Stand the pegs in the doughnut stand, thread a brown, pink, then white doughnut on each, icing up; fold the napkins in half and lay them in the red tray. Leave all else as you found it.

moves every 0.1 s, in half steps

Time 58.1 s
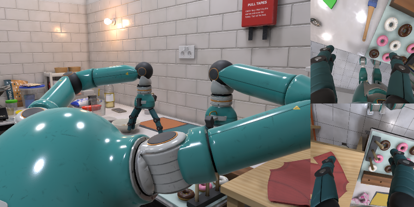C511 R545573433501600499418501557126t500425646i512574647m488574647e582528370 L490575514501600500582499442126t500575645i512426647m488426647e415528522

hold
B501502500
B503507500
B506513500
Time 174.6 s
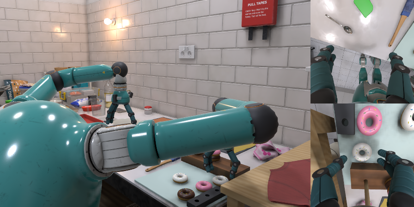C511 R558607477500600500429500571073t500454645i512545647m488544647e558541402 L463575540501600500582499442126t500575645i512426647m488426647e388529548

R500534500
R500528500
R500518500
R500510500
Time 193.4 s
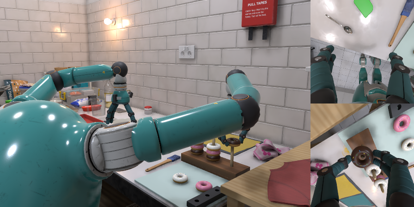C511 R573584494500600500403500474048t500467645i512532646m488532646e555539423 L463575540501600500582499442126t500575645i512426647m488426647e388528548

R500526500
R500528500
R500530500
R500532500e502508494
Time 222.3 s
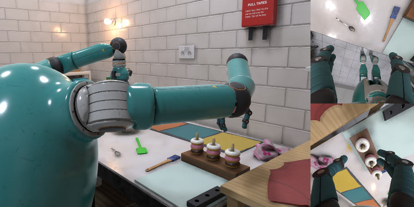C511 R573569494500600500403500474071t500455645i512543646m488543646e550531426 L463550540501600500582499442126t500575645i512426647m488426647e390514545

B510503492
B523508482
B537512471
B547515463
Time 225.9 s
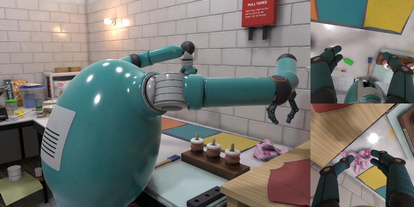C511 R630570519500600500400500496038t500472646i512527646m488527646e592530457 L542553591500600500571499430099t500560646i512443647m488443647e472512614

R478510526500488500500t500512500i500488500m500489500 L513520504500476500500t500494500i500511500m500511500
R477514530500488500500t500503499i500499500m500499500 L515524507500472500500t500494500i500511500m500511500
R475512532500488500500t500510496i500493498m500492498 L516526508500470500500t500493500i500511500m500511500
R473512535500486500500t500504500i500495500m500496500 L517528506500470500500t500492500i500511500m500511500
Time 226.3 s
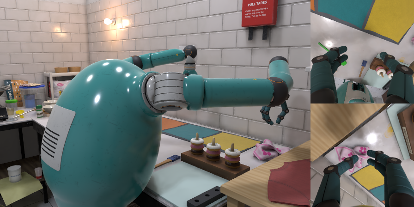C511 R625573526500600500401500486016t500484644i512517646m488518646e592531460 L545559592500600499586500448076t500551646i512458647m488458647e474514613

R471514537500484500500t500502501i500496500 L517526506503470499500t500491500i500512500m500512500
R468514540500484500500t500499502i500498501m500498501 L516526508503470499500t500491500i500512500m500512500
R467514542500482500500t500507497i500494498m500494498 L516528508500468500500t500491500i500512500m500512500
R466516544500482500500t500501500i500499500m500499500 L517528506500468500500t500491500i500513500m500513500
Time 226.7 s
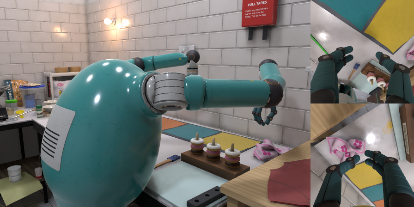C511 R619576533500600500403500475010t500486645i512513646m488514646e591533466 L548564593500600500594500467054t500542646i512470647m488470647e476517612

R466518544500482500500t500499501 L517526506500470500500t500489500i500513500m500513500
R466516544500482500500 L517526506500470500500t500488500i500512500m500512500
R466516544502482501500 L516528508501470498500t500487499i500506499m500506499
R466516544502482501500 L516526508501470498500t500487499i500504499m500504499
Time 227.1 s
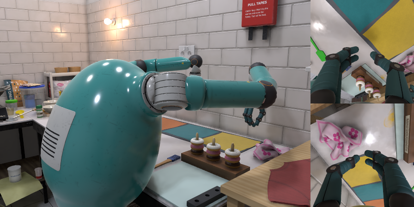C511 R610580544500600500408500460011t500485646i512513646m488514646e589536473 L553570595501600500600499492025t500526646i512484647m488484647e479520611

R466518544500482500500 L516526508500468500500t500487500
R467518542500482500500 L517528506500468500500t500495498i500506498m500506498
R470522540500482500500 L516528508500470500500t500498500i500501500m500501500
R475526538500482500500 L517526506502470501500t500496499i500502500m500502500
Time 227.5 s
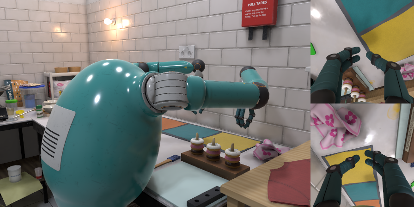C511 R603584553500600500415500448011t500485646i512513646m488514646e586538481 L556576597500600500599500515013t500518645i512487646m488487646e482523610

R480530535500484500500 L517526506502470501500t500487496i500506498m500506498
R483534530500488500500 L516528508501468498500t500499500i500500501m500500501
R489536526501492498500 L518528508501468498500t500495499i500504499m500504499
R492536523501494498500 L518530508500470500500t500505503i500496502m500496502
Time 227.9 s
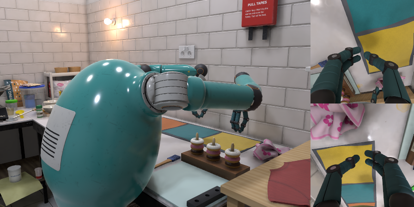C511 R600592559500600500419500441011t500485646i512513646m488514646e583540487 L560582598500600500592500538004t500511644i512490646m488490646e485525608

R494536519500494500500 L521538507500472500500t500503502
R497534516502494501500 L520548509500472500500i500496501m500496501
R497532514502494501500 L522554510501476498500
R498530512500494500500 L521554511503480499500
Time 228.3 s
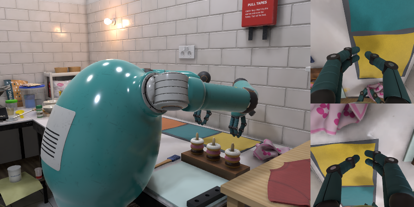C511 R600599563500600500422500437011t500485646i512513646m488514646e580543490 L565593600500600500583500555011t500515646i512486647m488486647e489531605

R496526511 L520552509500484500500
R499520508500498500500 L518546508500486500500
R500516506500496500500 L515538507501488498500
R498514506 L511530506501490498500
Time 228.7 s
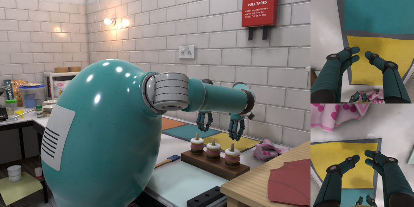C511 R599603564499600500424499435011t500485646i512513646m488514646e578545493 L568602602500600500577500563012t500515646i512486647m488486647e493536600

R498510506 L509522503
R501508504 L506514502502496501500
L504508501
hold
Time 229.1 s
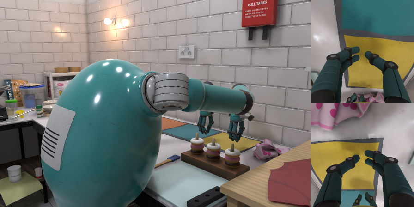C511 R599605565500600500424499435011t500485646i512513646m488514646e577546494 L569605602500600500576500566012t500515646i512486647m488486647e495538598

hold
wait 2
R500508500 L500508500
R500518500 L500516500
R498526499500498500500 L500522500
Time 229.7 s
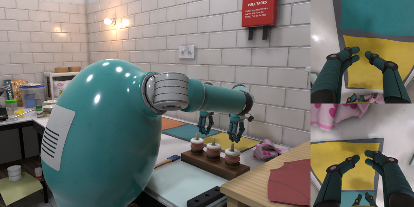C511 R599606565500600500424499435011t500485646i512513646m488514646e577546494 L569607602500600500576500566012t500515646i512486647m488486647e495538598

R500528500 L500524500
R500528500 L498526499
R500526500 L500524500
R500522500 L500520500
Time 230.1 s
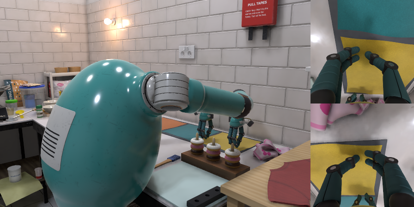C511 R599612565500600500425499434011t500485646i512513646m488514646e576549494 L569612602500600500576500566012t500515646i512486647m488486647e495541597

R499518502 L500516500
R499512502 L500512500
R500506500 L500508500
hold
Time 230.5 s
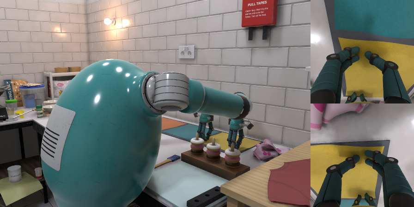C511 R599615565500600500425500434011t500485646i512513646m488514646e575550495 L569615602500600500575500566012t500515646i512486647m488486647e496543597

hold
R500502500
hold
R500500500
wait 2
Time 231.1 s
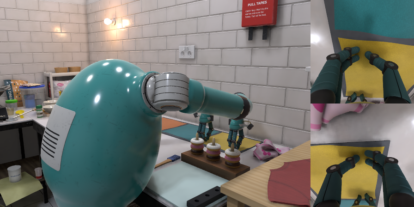C511 R599615565500600500425500434011t500485646i512513646m488514646e575551495 L569615602500600500576500566012t500515646i512486647m488486647e496543596

hold
R500502500 L500502500
R500504500
hold
L500502500
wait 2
R500502500
R500504500 Lt500501500
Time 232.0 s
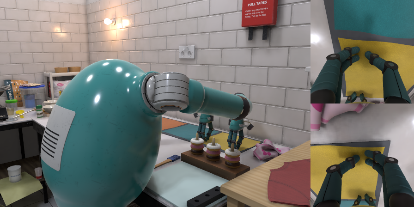C511 R599616565500600500425500434011t500486646i512514646m488514646e575551495 L569615602500600500576500566012t500515645i512486647m488486646e496543596

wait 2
R497504497t500499500 L497502497
R494502494 L492502493
R489502490 L489502490
R484504486e513502479 L485504489
